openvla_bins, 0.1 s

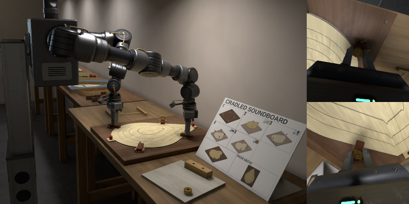R 172 150 1545, -4 97 26, 3 -26 97, 29. L -211 109 1647, -3 97 26, -46 -24 85, 29. Base. Camera 593, 4 -97 -26

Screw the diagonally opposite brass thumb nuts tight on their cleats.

128 128 128 128 128 128 90 128 128 128 127 128 128 90 128 128 128
